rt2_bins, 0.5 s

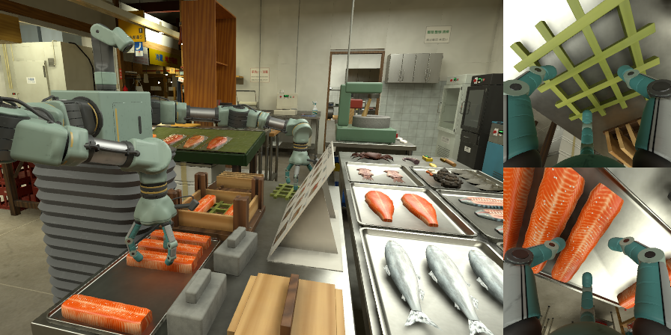R 370 -306 46, 0 1 -100, 5 -100 -1, 70, tips 0 -43 146, 37 21 146, -37 21 146. L 645 396 43, 0 0 -100, -9 -100 0, 97, tips 0 57 147, 49 -28 147, -49 -28 147. Base. Camera 743 -902 427, -23 94 -24, 97 24 1

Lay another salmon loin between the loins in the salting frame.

0 128 129 113 128 128 128 129 128 128 128 128 128 128 128 128 128 128 128 128 128 128 128 81 128 128 128 128 128 128 128 128 128 128 128 128
